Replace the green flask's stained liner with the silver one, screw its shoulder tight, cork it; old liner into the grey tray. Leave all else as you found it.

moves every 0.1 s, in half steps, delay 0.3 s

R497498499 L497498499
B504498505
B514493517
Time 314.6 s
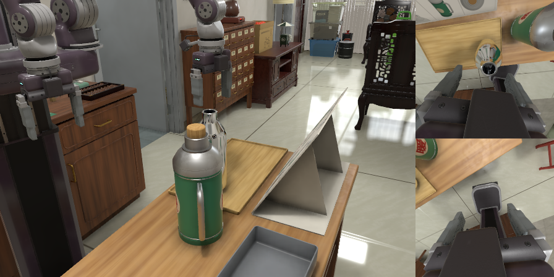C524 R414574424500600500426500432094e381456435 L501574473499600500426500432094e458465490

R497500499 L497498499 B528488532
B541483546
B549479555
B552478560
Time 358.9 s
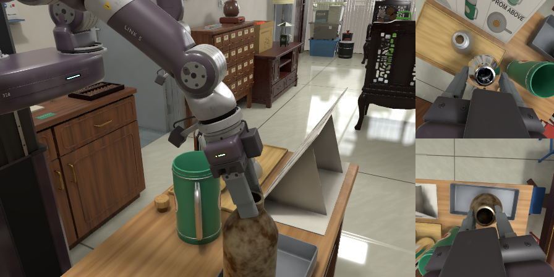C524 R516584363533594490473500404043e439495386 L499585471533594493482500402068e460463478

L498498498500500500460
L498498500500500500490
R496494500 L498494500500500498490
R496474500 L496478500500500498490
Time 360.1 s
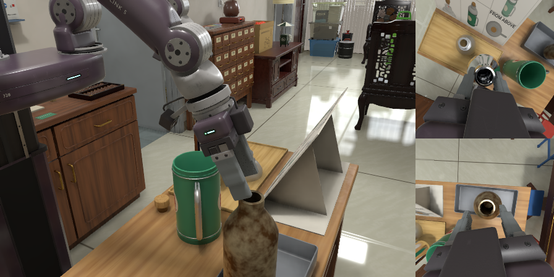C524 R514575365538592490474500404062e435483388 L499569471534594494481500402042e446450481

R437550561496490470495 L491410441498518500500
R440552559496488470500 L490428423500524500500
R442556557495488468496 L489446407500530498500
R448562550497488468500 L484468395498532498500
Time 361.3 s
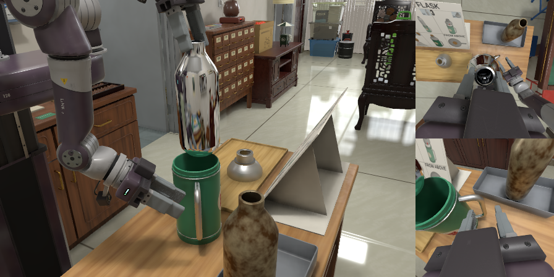C524 R484607397582557504505500400044e434505395 L493532427527594480440500420042e430441474

R500500500500496500500
hold
hold
hold
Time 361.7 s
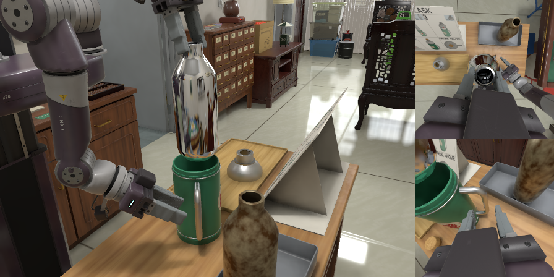C524 R484610397580557516519500402044e434509390 L492532424526594479437500422042e430441473

hold
hold
R498498502
hold
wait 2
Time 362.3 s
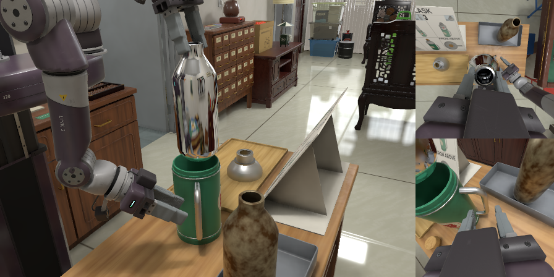C524 R484610397580558516520500402044e433509389 L492533423526594479437500422042e430441473

L488510505
L481524508
L484534505
L492540503
L496556502e528514476
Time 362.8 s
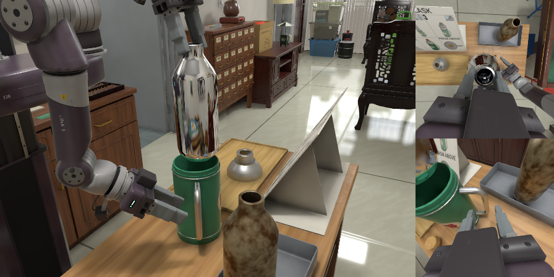C524 R484610398580558516520500402044e434509390 L492533424526594478437500422042e430441473

L500572500e537522467
L502586500e547532462
L500594500e551544458
L500596500e553548458
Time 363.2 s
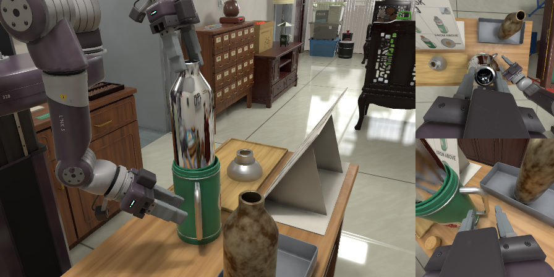C524 R484610398580558516520500402044e434509390 L490544424526594478437500422042e434443470

R500498500 L500592500
R512504499500506500500 L500580500
R526512498502508500500 L500566502
R534518501 L498550502
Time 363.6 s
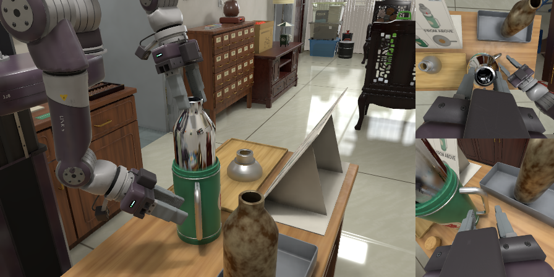C524 R484610397580558516520500402044e434509390 L490564424526594478437500422042e445452461

R537522505 L496536500
R531520508 L496524500
R521516506 L498514500
R510508503
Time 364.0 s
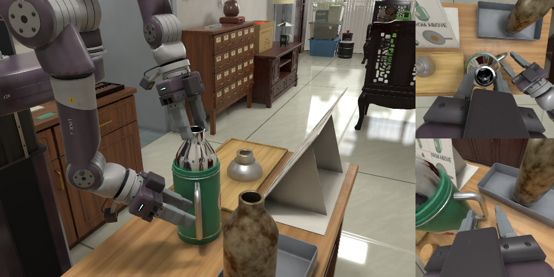C524 R490613397581557514517501401044e435512391 L491580424526594478437500422042e452462455

L496504502
hold
R498498500498498500460 L498504500
R498498500498498500460
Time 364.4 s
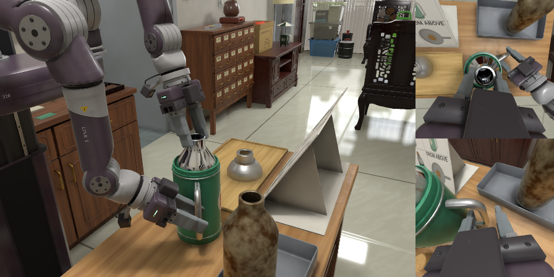C524 R495617398581557514517501401044e436516393 L491583424527594478437500422042e454465454

R498498500500500500462
hold
hold
hold
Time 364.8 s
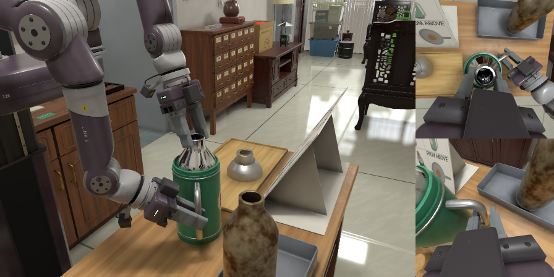C524 R495617398581557514518500402014e436516393 L491583424527594478437500422042e454465454

L498504502500500500526
hold
hold
hold
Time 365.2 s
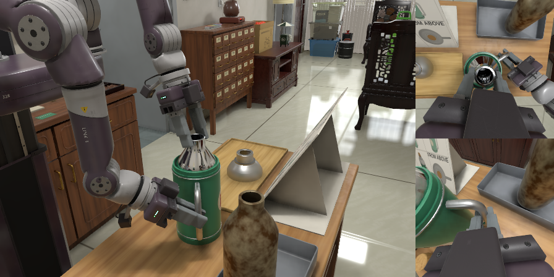C524 R495617398581557515517502402013e436516392 L491583424527594478437500422042e454465454

L496486500
L496462500
L498444504500494502500
L501436508498486506500
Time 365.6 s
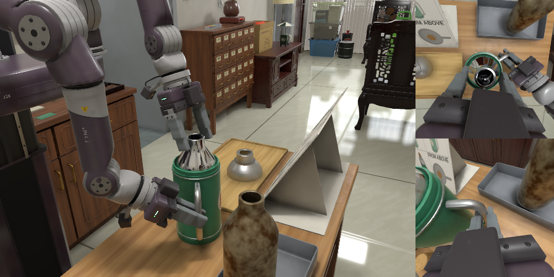C524 R495617398580557516518502402013e436516392 L491584424527594478437500422068e454465453

L506444520499476508500
L515462533499470508500
L521484542499466508500
L524502548499464510500
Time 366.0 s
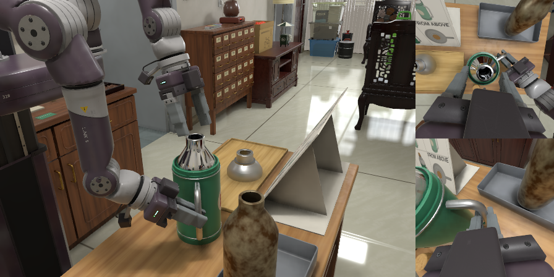C524 R495617399581557515517502402013e436516393 L491574425526594479441498419068e450458458

L524514550499464508503
L522520550499464508500
L520524547499466508500
L520528547498466506500
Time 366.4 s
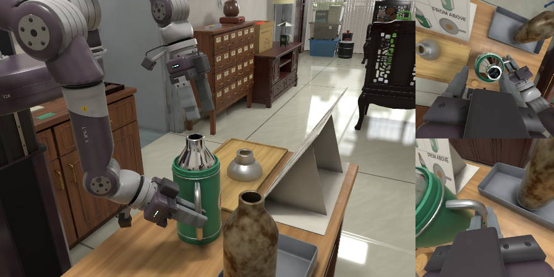C524 R495617399581557515517502402013e436516393 L495570433524596484462494408068e450455463

L520530545498464506500
L520532545496464506500
L520532545496464506500
L520532545498466506500
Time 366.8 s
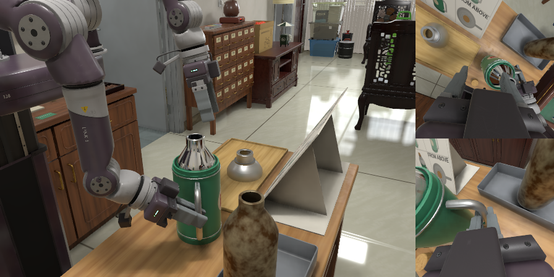C524 R495617399580557515518502402013e436516392 L500574442522597488485491402071e456458465

L520532545498466506500
L520532545498464506500
L518532545498464506503
L518532545498466506500
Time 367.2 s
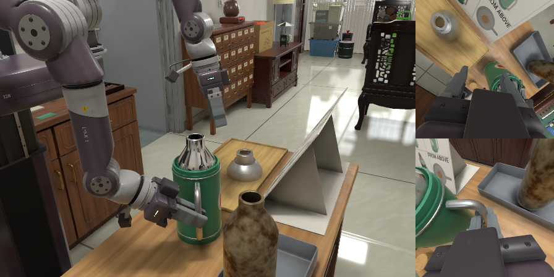C524 R495617399580557516518502402013e436516392 L505583452519598492516489402071e463464468

L520532545498464506500
L519532543498464506500
L519532543498466506500
L520532545500466504500
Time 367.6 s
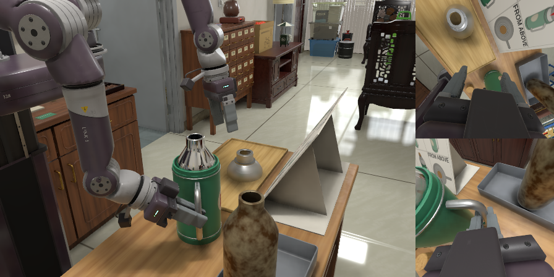C524 R495617399580557516518502402013e436516392 L510590462515599495542489410074e470470472

L518532545500464504500
L518532545498464506500
L520534545498464506500
L519536543498464504500
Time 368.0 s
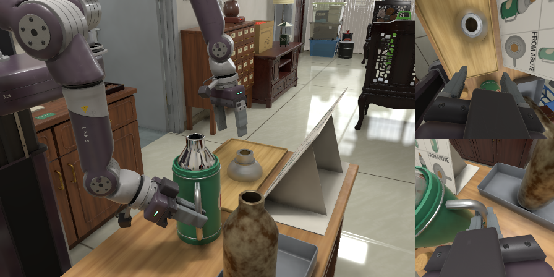C524 R495617399580557516518502402013e436516392 L515598471511599498565491424074e477478478

L519534543500466504503
L519536543500466506500
L517538543500466506500
L517540541500466504500
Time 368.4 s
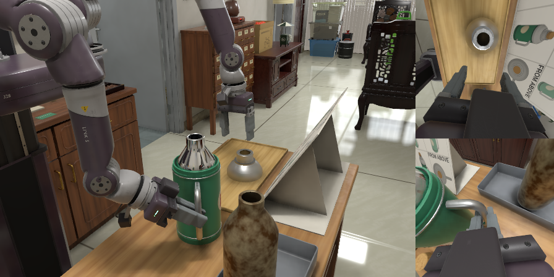C524 R495617399580557516518502402013e436516392 L519606481507600499583494445074e482486484

L515536533500470504500
L510528521500478502500
L503518510500488500500
L498506504
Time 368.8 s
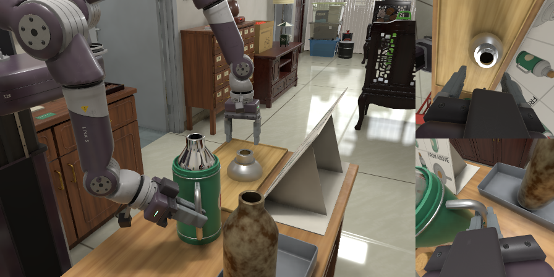C524 R495617399580557516518502402013e436516392 L524615490502600500595498468077e486497489

hold
L498496500500500500500
hold
L498498498
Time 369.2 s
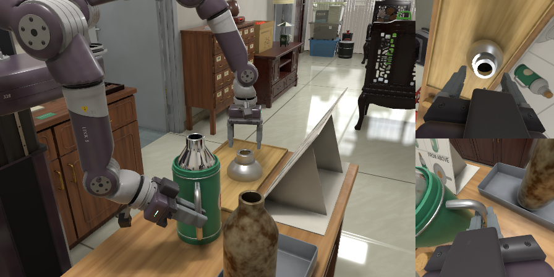C524 R495617399580557516518502402013e436516392 L525620493500600500598500479077e488503492

hold
hold
L498498498
L498498496
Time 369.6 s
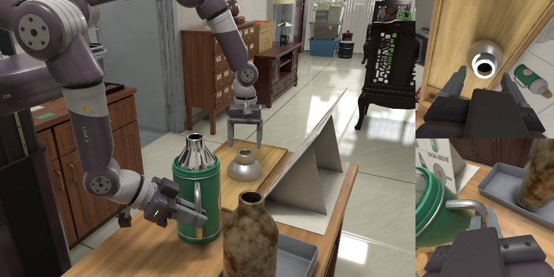C524 R495617399580557516518502402013e436516392 L525619494500600500598500479077e488503492

hold
hold
hold
L496518502
L496540504e510536501
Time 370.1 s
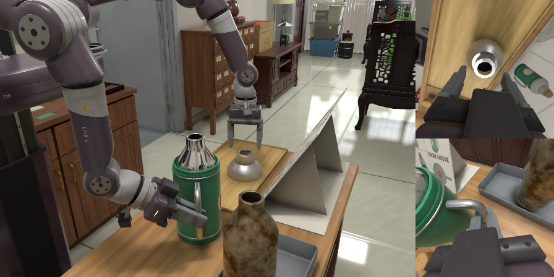C524 R495617399580557516518502402013e436516392 L525620493500600500598500479077e488503491

L496544502e510540501
L498534500e508534499
L498518500
hold
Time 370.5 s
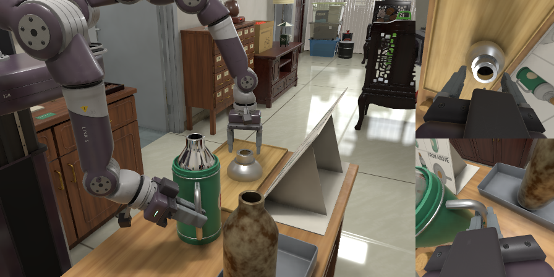C524 R495617399580557516518502402013e436516392 L525624493500600500598500479077e489507492

hold
L498498498500500500460
L498498498500500500460
L498498500500500498460
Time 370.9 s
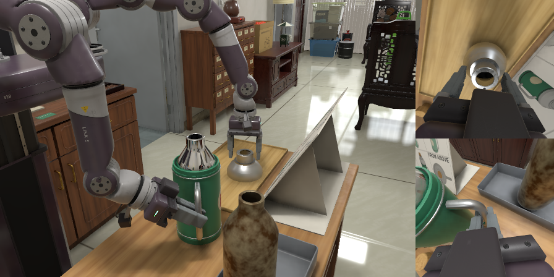C524 R495617399580557516518502402013e436516392 L525629494500600500598500479077e490511492

L498498500
hold
hold
L498498500500500500460
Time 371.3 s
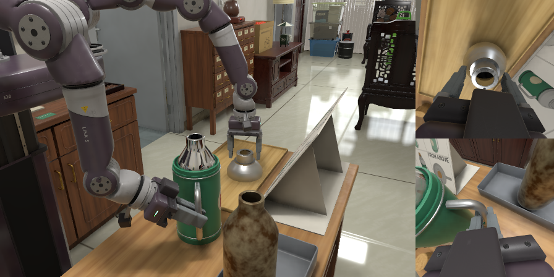C524 R495617399580557516518502402013e436516392 L525629494500600500598500479077e490511492

L498498500500500500490
L498494498500500500490
L496468498500494500490
L496438498500488500500
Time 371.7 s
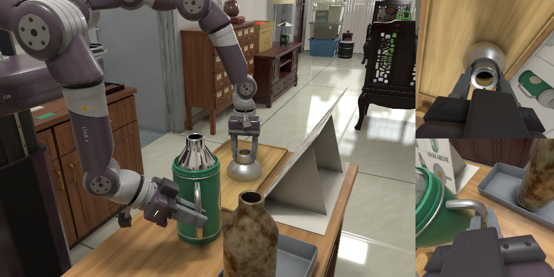C524 R495617399580557516518502402013e436516392 L525629494501600499598499479053e490511492

L493412493500480502500
L491398487500472502500
L486394477500470502500
L481396465500472502500
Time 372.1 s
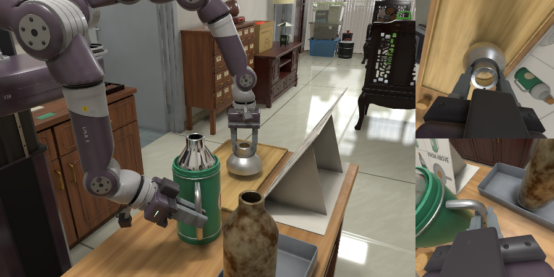C524 R495617399580557516518502402013e436516392 L525620493501600499599499485053e489505492

L474402454500476502500
L470408446500478502500
L465416437498480502500
L460424429498482500500
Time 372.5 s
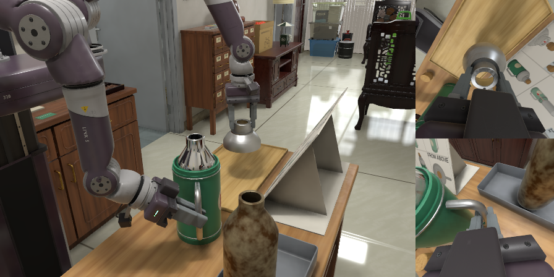C524 R495617399581557515517502402013e436516392 L522598488501600500600499506053e484485488

L458432423498484500500
L457436419498486502500
L457438417500488502500
L455440417500490502500
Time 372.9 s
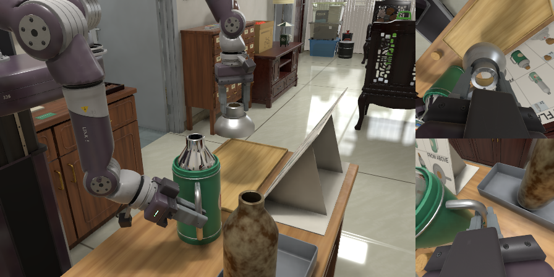C524 R495617399581557515517502401013e436516393 L516583476501600500598499519053e474469480

L453440415498490502500
L455440415498490502500
L455444417498492502500
L455446415498492500500
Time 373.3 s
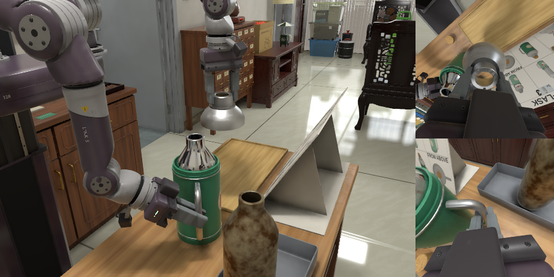C524 R495617398581557515517502401013e436516393 L507570459501600501596499528053e464459472

L453458413498492500500
L455476417498492502500
L465504433498492502500
L474532454498492500500
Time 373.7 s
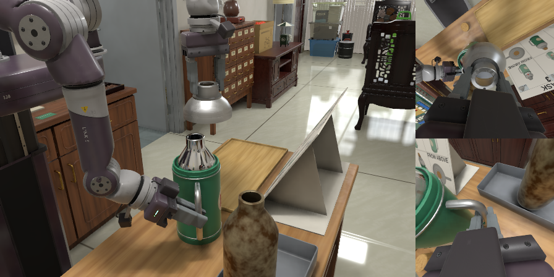C524 R495617399581557515517502401013e436516393 L497557438501600500594499535053e453452465

L486558475498490500500
L493570489498490500500
L498564496
L498546500
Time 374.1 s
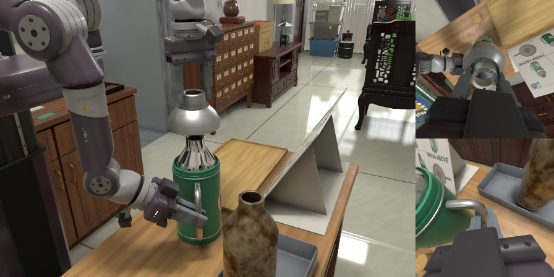C524 R495617398581557515517502401013e436516393 L490560426500600500591500541053e450454458

L496526502
hold
hold
hold
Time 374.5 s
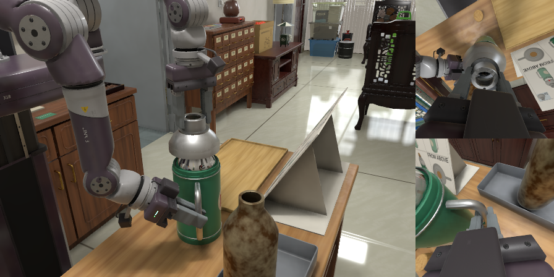C524 R495617398581557515517502402013e436516393 L490573425500600500590500544053e455461453

hold
hold
hold
L498498502
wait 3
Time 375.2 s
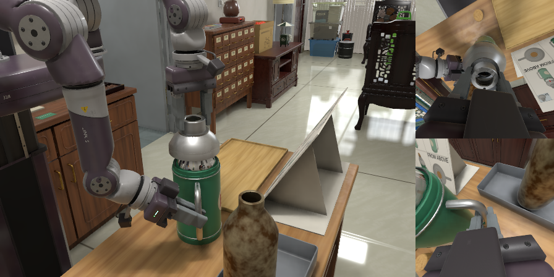C524 R495617398581557515517502402013e436516393 L490573425500600500590500544053e455461453

L502508496
L503518492
L501522492
L498520496
